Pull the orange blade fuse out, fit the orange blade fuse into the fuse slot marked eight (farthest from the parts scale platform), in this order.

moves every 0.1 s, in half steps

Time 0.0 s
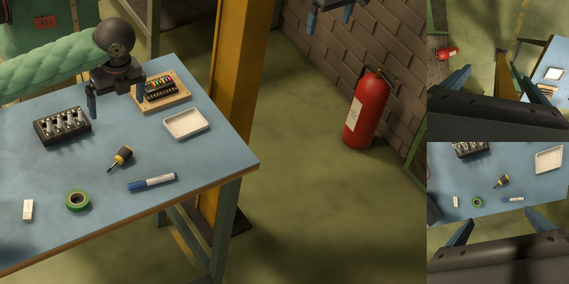C548 R469808539500600500586500551110e355807530 L604806625500600500414500449110e584805738

R496498501500500500491 L496496501
R501500518500508500500e503488503
R507506546500520500476e499456511
R514510579500536500500e494420523
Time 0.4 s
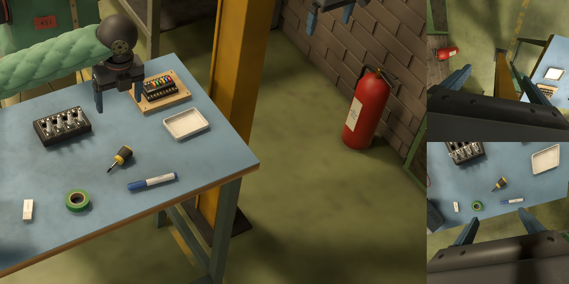C548 R471809545499600500591501542086e354802531 L604806625500600500414500449110e584805738

R522518606499550498485e495394535
R523524616499556498500e513418532
R523528618500558500484e535452521
R525536616502558499500e548474513
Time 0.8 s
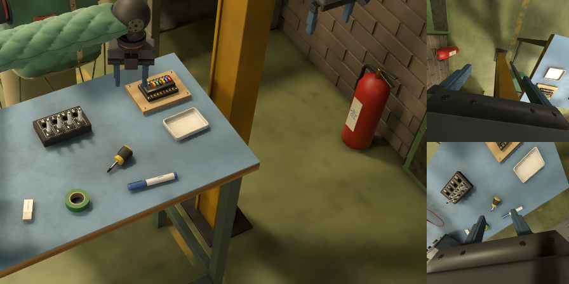C548 R476815570499600499600501502055e355784537 L604806626500600500414500449110e584805738

R525540616502558499485e552476514
R523542616501558498500
R523546618501560498492
R522552612502558499500
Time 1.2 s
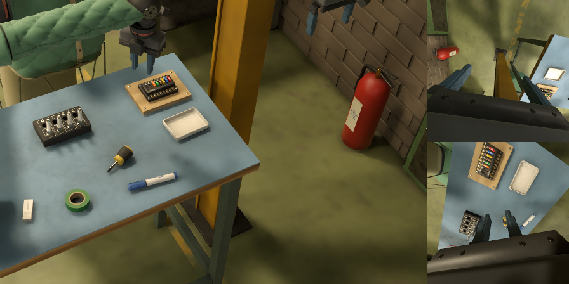C548 R482825594500600500591500460031e365778541 L604806625500600500414500449110e584805737

R520560607500558500500e569478524
R520572600500558500500e569480524
R518584593501560498500e574488525
R514586571501552498500e565500517
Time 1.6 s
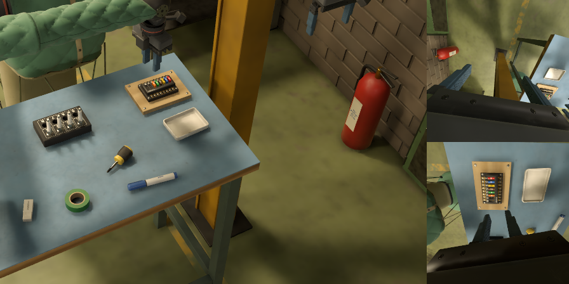C548 R486842614500600500567500426031e379772547 L604806625500600500414500449110e584805737

R508584550501544498500e555510511
R502570529502530499500e540518503
R499550513500516500500
R499528504
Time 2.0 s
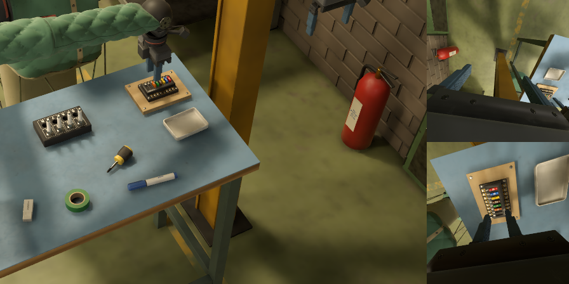C548 R487856619499600500552500414031e386773549 L604806625500600500414500449110e584805737

R497508503
hold
hold
hold
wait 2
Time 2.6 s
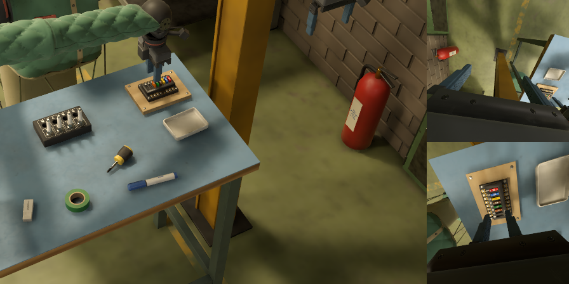C548 R487856620500600500552500415031e387773549 L604806625500600500414500449110e584805737

R496496501
hold
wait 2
R497506497
R496514495502502499500
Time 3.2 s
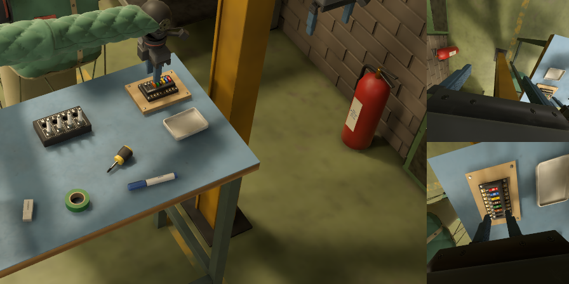C548 R487857619500600500552500414031e387774548 L604806625500600500414500449110e584805737

R495520497
R495524497
R496522499
R498518501
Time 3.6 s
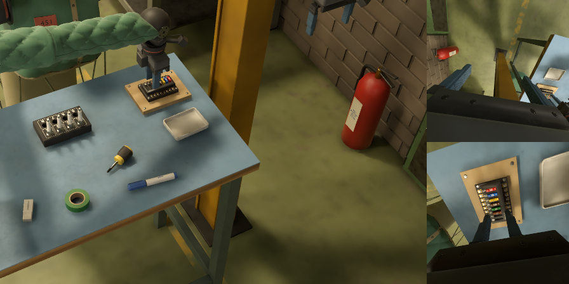C548 R487862619500600501551501414031e387777547 L604806625500600500414500449110e584805737

R498512501
R498508501499500498500
hold
hold
hold
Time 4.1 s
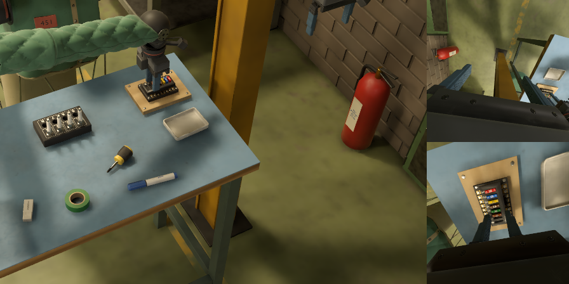C548 R487864619500600500551500414031e388778547 L604806625500600500414500449110e584805737

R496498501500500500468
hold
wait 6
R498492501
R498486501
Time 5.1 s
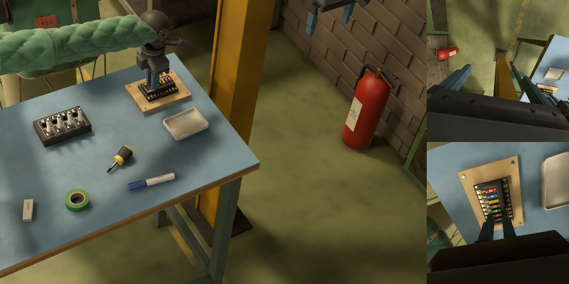C548 R487864619500600501551500414018e388778547 L604806625500600500414500449110e584805737

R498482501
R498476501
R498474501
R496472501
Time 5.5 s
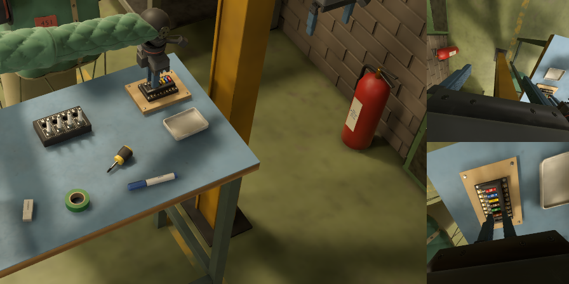C548 R487861619500600500551500414019e387777547 L604806625500600500414500449110e584805737

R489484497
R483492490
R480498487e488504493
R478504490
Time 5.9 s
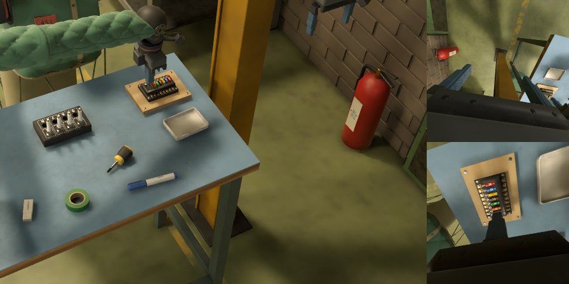C548 R484860617500600500551500414000e383776546 L604806625500600500414500449110e584805737

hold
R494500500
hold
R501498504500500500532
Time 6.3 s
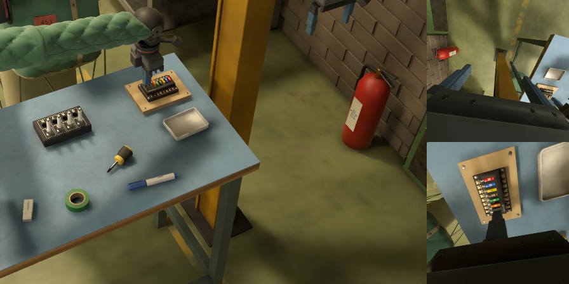C548 R483860616500600500551500414000e382776546 L604806625500600500414500449110e584805738

R515498510
R526498518
R518498513
hold
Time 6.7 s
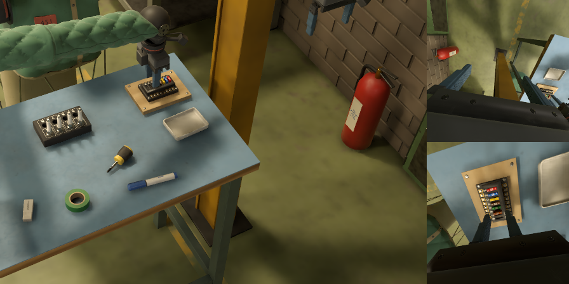C548 R487860619500600500551500414032e387776547 L604806625500600500414500449110e584805737

R498498501
hold
hold
hold
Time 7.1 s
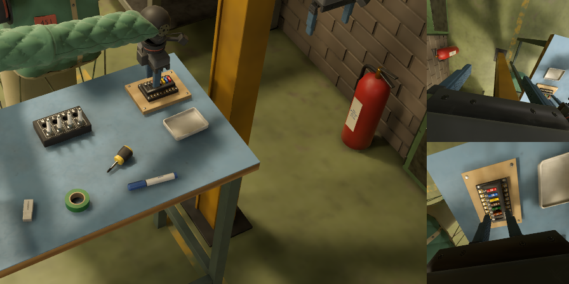C548 R487861619500600501551500414032e387776547 L604806625500600500414500449110e584805737

R498504501500500500496
R496508499
R496508499
R498504501
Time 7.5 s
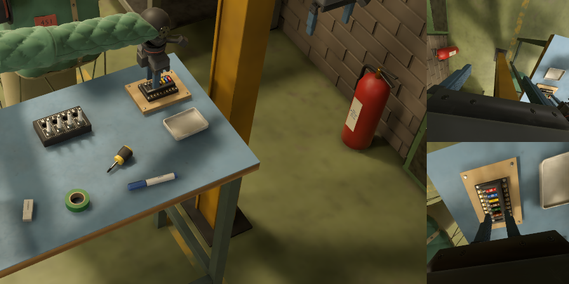C548 R487862619500600501551500414028e387777547 L604806625500600500414500449110e584805737

R498502501
hold
hold
R497498503498500501472
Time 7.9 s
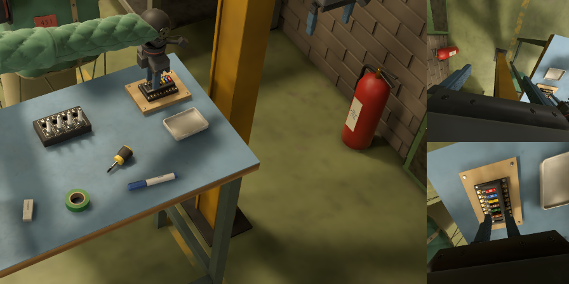C548 R487863618500600501551500414028e387777547 L604806625500600500414500449110e584805737

hold
hold
R498496501
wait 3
R498494501
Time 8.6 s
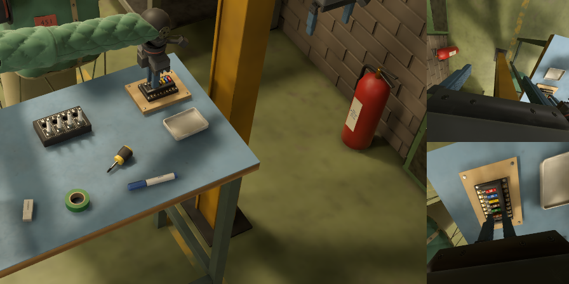C548 R487863619500600500551500414018e388777547 L604806625500600500414500449110e584805737

R498490501
R496486501
R496484499
R491486496
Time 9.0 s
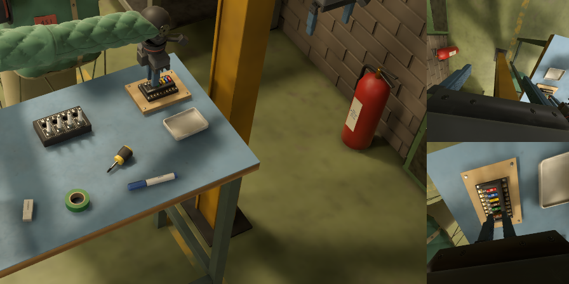C548 R487861619500600500551500414018e387776547 L604806625500600500414500449110e584805737

R483488492
R478496490
R478504488
R483508492
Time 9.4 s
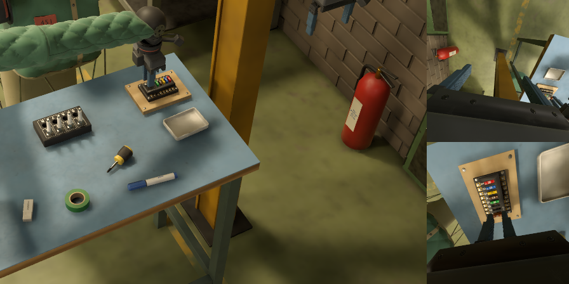C548 R483860617500600500551500414018e383776546 L604806625500600500414500449110e584805737

R491508498e503508497
Re506506498
hold
hold
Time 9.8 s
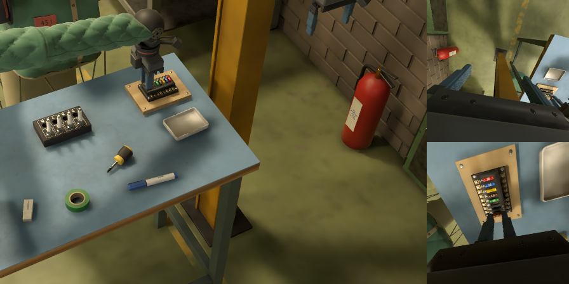C548 R483862616500600500551500414018e383776546 L604806625500600500414500449110e584805737

hold
R498502499
R498506499
R498508501
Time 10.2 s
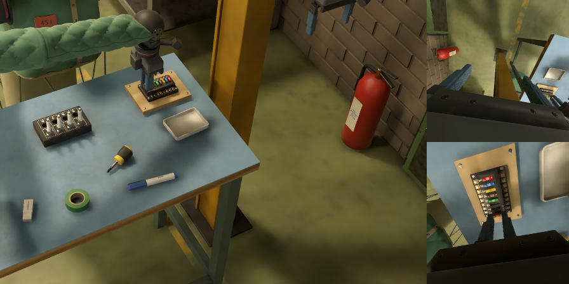C548 R483863616500600500551500414018e383777545 L604806625500600500414500449110e584805737

R498508501
R496506501
hold
hold
hold
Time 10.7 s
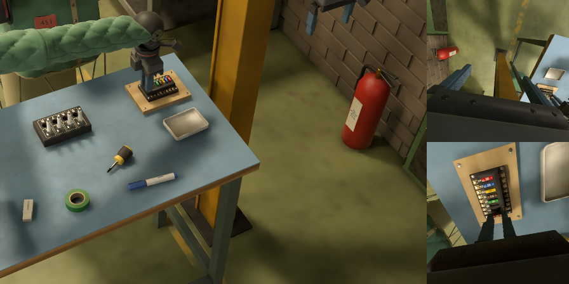C548 R483864616500600500551500414018e383777545 L604806625500600500414500449110e584805737

R496506501
R496510501
R496512501
R498516501
R498518501
R498520501
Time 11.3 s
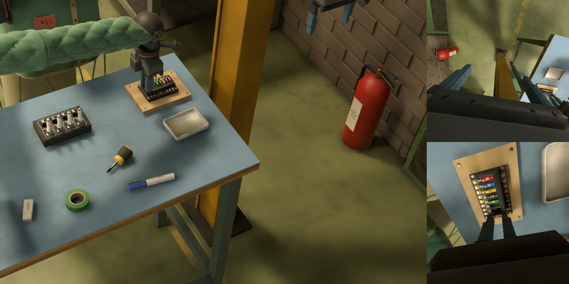C548 R483864616500600500551500414018e383778545 L604806625500600500414500449110e584805737

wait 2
R498506501
R498500501
R498496501
R498492501
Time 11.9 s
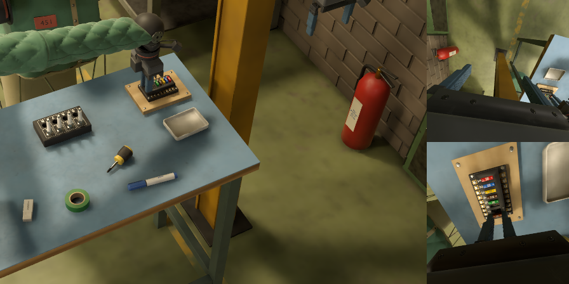C548 R483865616499600500551500414018e383778545 L604806625500600500414500449110e584805737

hold
hold
R498492501499500498515
R498492501499500498514
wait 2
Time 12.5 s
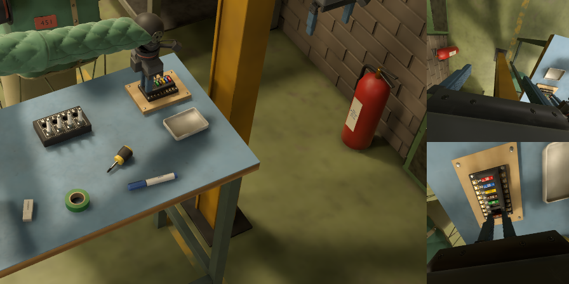C548 R483865616500600500551500414018e383778545 L604806625500600500414500449110e584805737

hold
hold
hold
R496498501
R496490501
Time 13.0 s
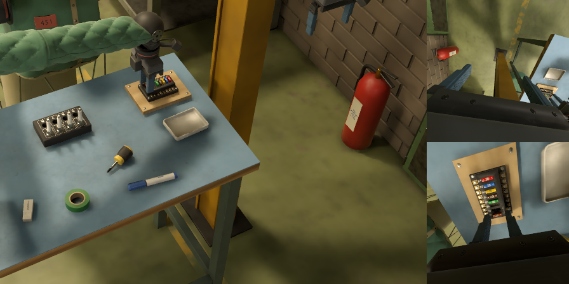C548 R483864616500600500551500414032e383778545 L604806625500600500414500449110e584805737

R498476501e501494502
R498456501500500500513e495486504
R496432501e490480507
R496416501500500500528e486474510
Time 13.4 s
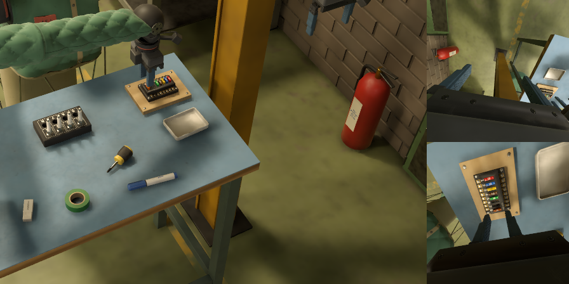C548 R483855616500600500551500414040e381774547 L604806625500600500414500449110e584805738

R498408501e487472512
R498414501e491474513
R498432501e496484509
R496460501e501494504
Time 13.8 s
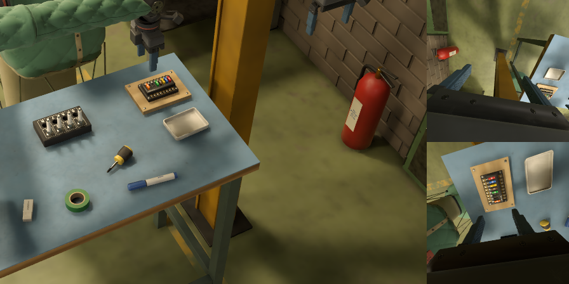C548 R483839616500600500551500414060e377767549 L604806625500600500414500449110e584805737

R498480501e506502500
Re510506499
hold
hold
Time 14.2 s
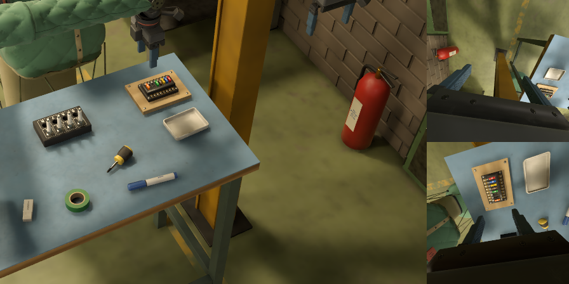C548 R483837616500600500551500414060e376766550 L604806625500600500414500449110e584805737

hold
R496498501
hold
hold
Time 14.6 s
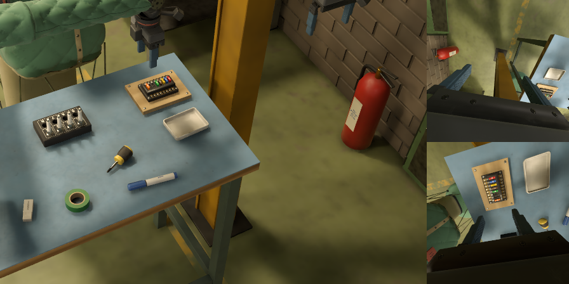C548 R483837616500600500551500414060e376766550 L604806625500600500414500449110e584805737

hold
hold
hold
hold
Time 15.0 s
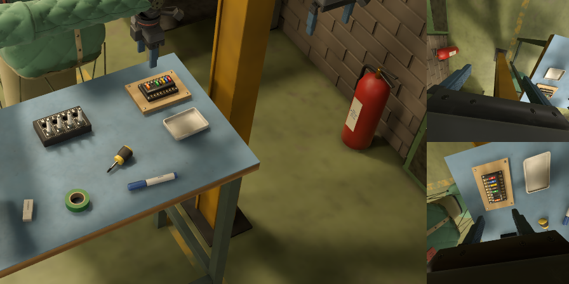C548 R483837616500600500551500414060e376766550 L604806625500600500414500449110e584805737

done
